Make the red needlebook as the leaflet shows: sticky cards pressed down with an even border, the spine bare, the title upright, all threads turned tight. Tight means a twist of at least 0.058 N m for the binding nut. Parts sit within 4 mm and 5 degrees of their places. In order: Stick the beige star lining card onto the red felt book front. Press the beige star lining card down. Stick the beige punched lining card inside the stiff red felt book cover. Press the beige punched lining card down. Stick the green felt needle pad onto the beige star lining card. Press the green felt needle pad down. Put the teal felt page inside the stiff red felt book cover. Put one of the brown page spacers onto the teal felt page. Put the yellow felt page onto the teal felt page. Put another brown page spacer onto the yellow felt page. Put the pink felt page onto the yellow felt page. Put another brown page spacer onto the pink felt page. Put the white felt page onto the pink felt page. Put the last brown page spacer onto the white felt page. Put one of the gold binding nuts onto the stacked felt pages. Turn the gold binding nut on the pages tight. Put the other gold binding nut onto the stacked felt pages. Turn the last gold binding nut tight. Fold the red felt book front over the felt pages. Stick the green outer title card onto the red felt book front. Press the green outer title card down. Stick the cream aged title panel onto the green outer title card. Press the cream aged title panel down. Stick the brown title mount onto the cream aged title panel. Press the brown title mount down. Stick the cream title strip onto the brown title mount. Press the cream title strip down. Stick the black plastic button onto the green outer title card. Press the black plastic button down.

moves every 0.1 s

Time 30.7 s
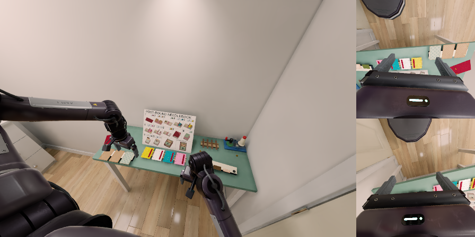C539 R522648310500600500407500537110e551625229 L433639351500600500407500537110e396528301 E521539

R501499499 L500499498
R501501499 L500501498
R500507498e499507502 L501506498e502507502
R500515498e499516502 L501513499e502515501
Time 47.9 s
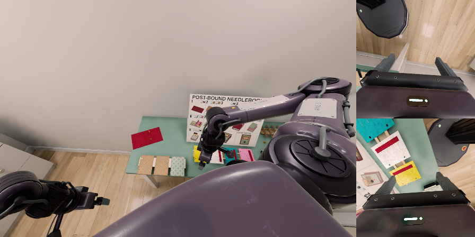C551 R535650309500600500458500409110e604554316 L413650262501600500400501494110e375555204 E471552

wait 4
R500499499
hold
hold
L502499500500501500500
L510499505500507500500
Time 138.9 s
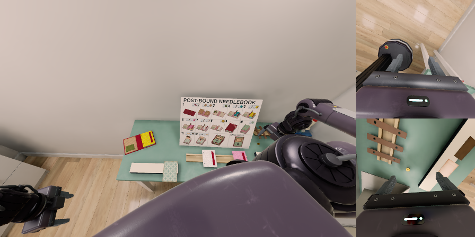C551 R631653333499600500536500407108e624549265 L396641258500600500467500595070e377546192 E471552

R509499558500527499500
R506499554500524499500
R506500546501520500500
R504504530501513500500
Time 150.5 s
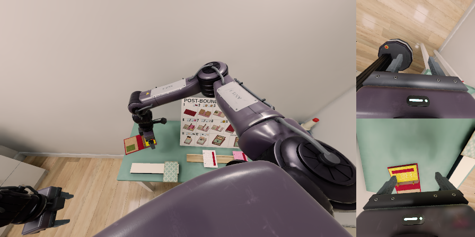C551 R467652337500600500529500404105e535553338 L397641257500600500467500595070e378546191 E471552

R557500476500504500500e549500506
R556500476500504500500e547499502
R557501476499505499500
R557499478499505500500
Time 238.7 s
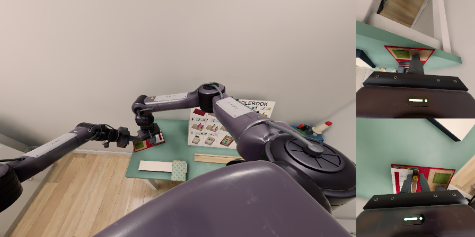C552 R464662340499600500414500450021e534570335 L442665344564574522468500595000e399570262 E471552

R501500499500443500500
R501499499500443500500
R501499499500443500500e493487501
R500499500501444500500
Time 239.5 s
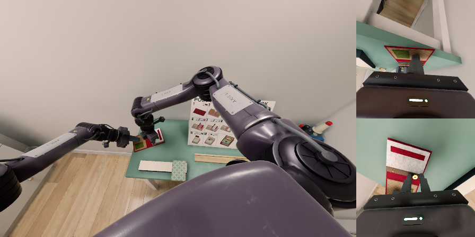C552 R464661340499600500573500432021e529556336 L442664344564574522468500595000e399569262 E471552

R501499500501443500500
R500499499501444500500e487484497
R500500499500444500500
R501500500500443501500
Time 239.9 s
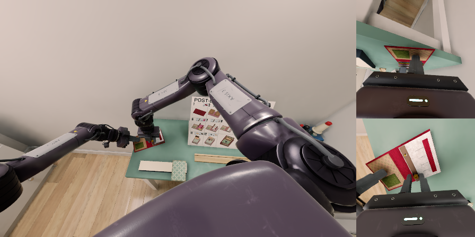C552 R464662340500600500599500512021e525550336 L442665344564574522468500595000e399570262 E471552

R501500499500443501500
R501499500501444500500e493493498
R501499499501444500500e497499500
R501499499500443500500e499501501
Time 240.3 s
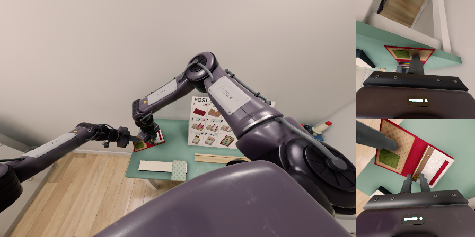C552 R464662340500600500555500584021e523546335 L442665344564574522468500595000e399570262 E471552

R501499499500443500500e498501500
R501500499500443500500e498502500
R500500499500443501500e500504500
R500500500500444501500e499501500
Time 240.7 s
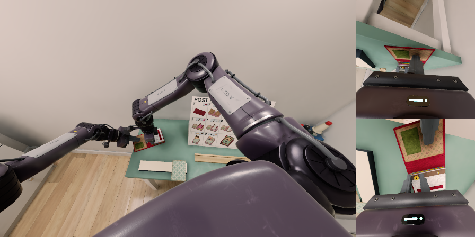C552 R464662340499600500470500595021e523546335 L442665344564574522468500595000e399570262 E471552

R501499500501444500500e497500499
R501499499501443500500e498501500
R501500499500443500500e496498499
R501500500500444500500
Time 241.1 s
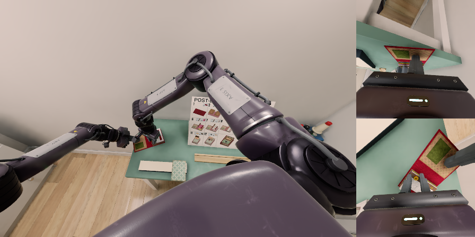C552 R464662339500600500408500539021e522545335 L442665344564574522468500595000e399570262 E471552

R501499500500447500479
R500499499500467500500
hold
hold
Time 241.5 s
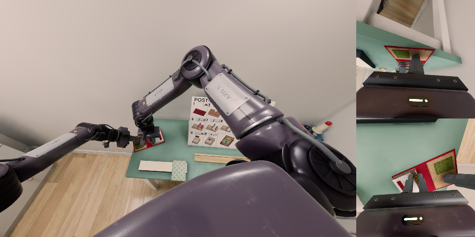C552 R464662340500600500400500499013e519541333 L442665344564574522468500595000e399570262 E471552

hold
hold
R501499500500504500500
R501499500500524500500
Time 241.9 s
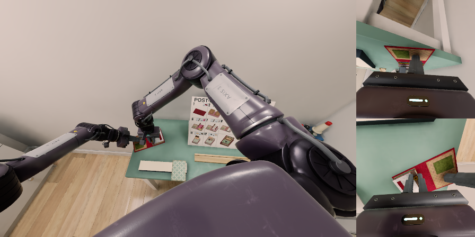C552 R464662340500600500400500507012e520541333 L442665344564574522468500595000e399570262 E471552

R501500500500546500500
R501500500500555500500
R501499499500556500500
R501500499500556500500
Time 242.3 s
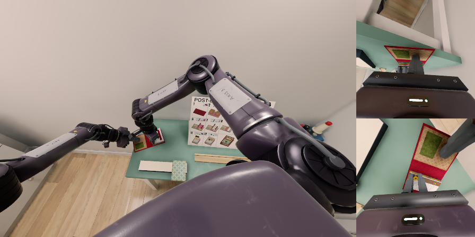C552 R463662340500600500438500579012e524548335 L442665343564574522468500595000e399570262 E471552

R502500499500557500500
R502499499499557500500
R502499499499557500500
R502500499500556500500
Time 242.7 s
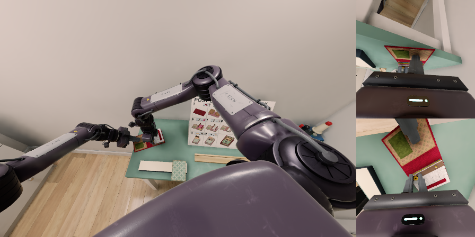C552 R464662340499600500522500598012e529556336 L442665343564574521468500595000e399570262 E471552

R502500499500556500500
R501499499499557500500
R501500499499557500500
R501500498499556500500e501512498
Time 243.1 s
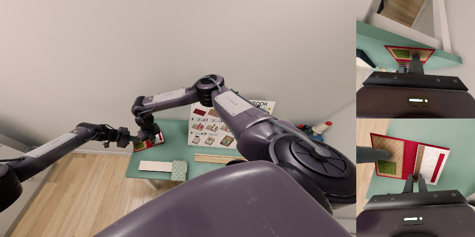C552 R464662340499600500589500546012e532563336 L442665343564574521468500595000e399570262 E471552

R501499498499556500500
R500499498499556500500
R500499499499557500500
R500499499500557500500e498505498
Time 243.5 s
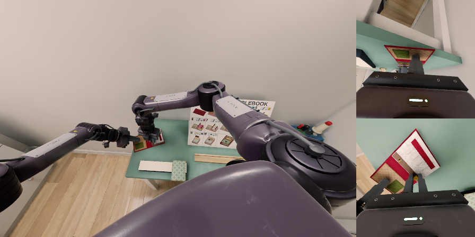C552 R464662340500600500592500461012e533569335 L442665343564574521468500595000e399570262 E471552

R500500499500557500500e497501499
R499499499500556500500e497500499
R499499500500556500500e497498500
R499499500499557500500e498501499
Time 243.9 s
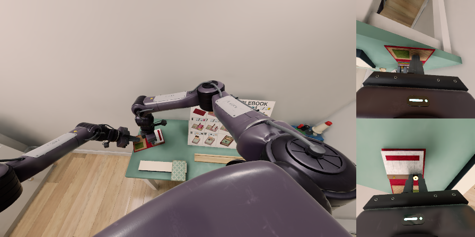C552 R464662340500600500530500405012e533568335 L442665344564574522468500595000e399570262 E471552

R499499500500557501500e498499500
R499499500500557501500e498499500
R499499500500557500500e498501499
R499499500500557500500e497500499
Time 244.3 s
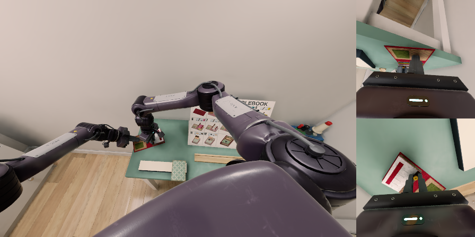C552 R464662340500600500446500416012e533569335 L441665344564574522468500595000e399570262 E471552

R499499500500557501500e498500500
R500499500500557501500
R500499500500552500500
R500499500500532500500
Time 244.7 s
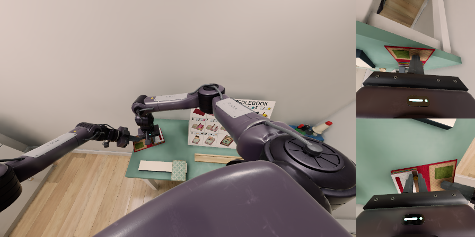C552 R464662340500600500402500480012e534571334 L442665344564574522468500595000e399570262 E471552

R500499500500511501500
hold
R500499500500500500500
hold
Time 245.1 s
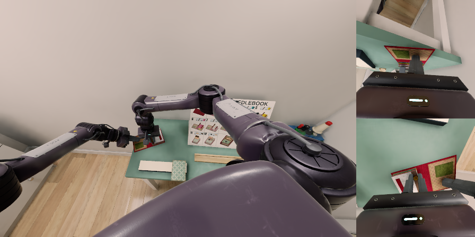C552 R464662340500600500401500485012e534572334 L441665344564574522468500595000e399570262 E471552

hold
R501499499501500500510
R501499499501500500509
hold
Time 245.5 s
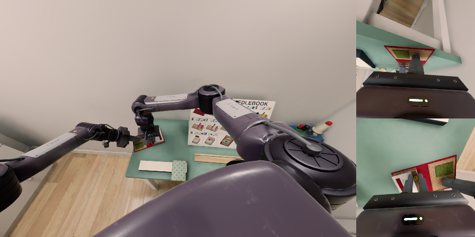C552 R464662340500600500401500485021e534572334 L442665344564574522468500595000e399570262 E471552

hold
R501500500500496501500
R501500500500475501500e496492502
R501499499500454500500
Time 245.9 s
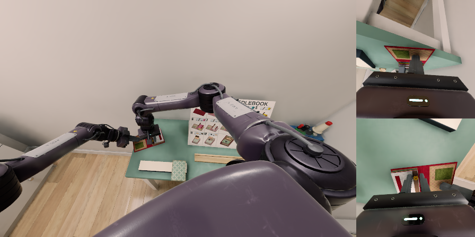C552 R464662340499600500409499459021e534570335 L442665344564574522468500595000e399570262 E471552

R500499499500445500500
R500500499500444500500
R500499499501443500500e493484502
R501499499501443500500
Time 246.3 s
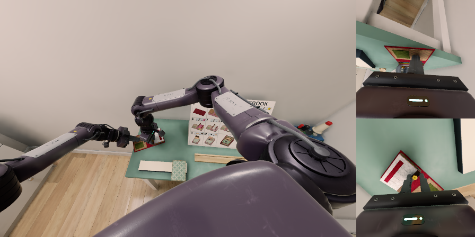C552 R464662340500600500473500404021e532564336 L442665344564574522468500595000e399570262 E471552

R501499499500444500500
R501499499500444500500
R501499500500443501500e493485500
R501500499500443500500
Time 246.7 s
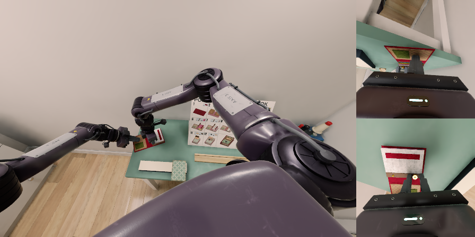C552 R464662340500600500556500417021e530558336 L442665344564574522468500595000e399570262 E471552

R501499499501443500500
R501499499501443501500e491484499
R500499500500444501500
R501499500500444500500
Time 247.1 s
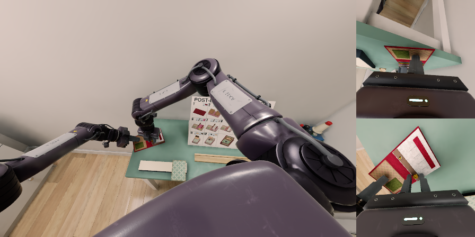C552 R464662340499600500599500490021e526551336 L442665344564574522468500595000e399570262 E471552

R501499499501443500500
R501500499501443500500
R501500499500444500500e495498499
R501499499500444501500e500501500
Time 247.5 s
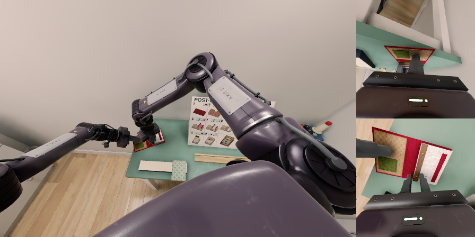C552 R464662340500600500572500570021e523546335 L442665344564574522468500595000e399570262 E471552

R501499500500443501500e500502500
R501499500500443500500e497501499
R501500499500444500500e498502500
R500500499501443501500e499501500
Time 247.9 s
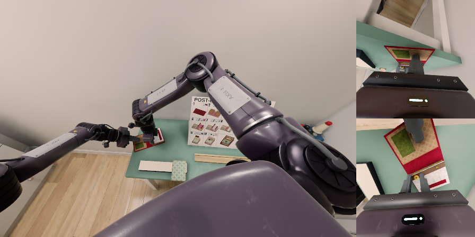C552 R464662340500600500503500600021e523546335 L442665344564574522468500595000e399570262 E471552

R501500499501443501500e500503500
R501499500500443500500e497501499
R501499500500443500500e497500499
R500499499501443500500
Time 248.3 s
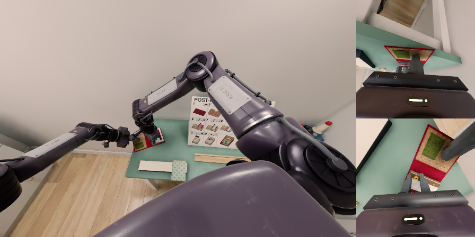C552 R464662340499600500418500558021e523545335 L442665344564574522468500595000e399570262 E471552

R501499499501443500500
R500499500500447500479
R501500500500468500500
R501499499500490500500
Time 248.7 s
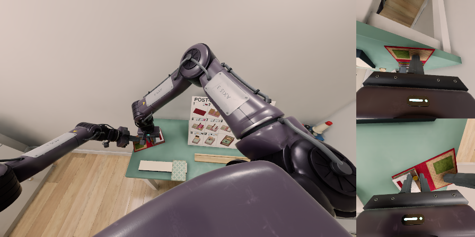C552 R464661340500600500400500500019e519540333 L442665344564574522468500595000e399570262 E471552

hold
hold
hold
R501500499500504500500
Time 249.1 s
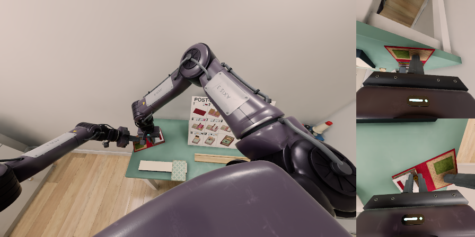C552 R464661340500600500400500500013e519540332 L442665344564574522468500595000e399570262 E471552

R501500499500524500500
R501499499500546500500
R501499499499555500500
R501500500499556500500
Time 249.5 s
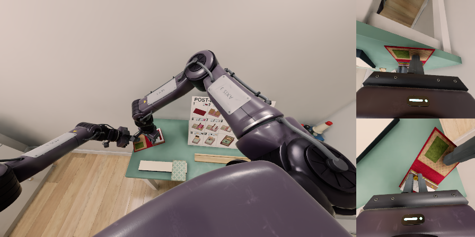C552 R464661340500600500423500564012e522545334 L442665343564574522468500595000e399570262 E471552

R501500500500556500500
R502500499500557500500
R502500499500557500500
R502499499499557500500
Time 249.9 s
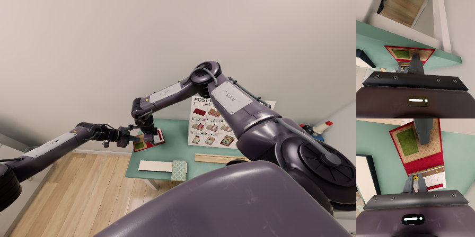C552 R464661340499600500500500600012e527553336 L442665343564574522468500595000e399570262 E471552

R502499499499557500500
R501500499499556500500
R501500499500556499500
R501500499500556499500
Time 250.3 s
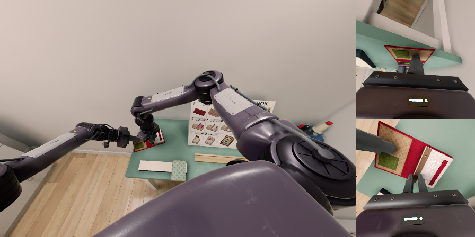C552 R464662340500600500576500564012e530560336 L442665343564574521468500595000e398570262 E471552

R501499499499556500500
R501499499499557500500e502511498
R500500499500557500500
R500499499500557500500
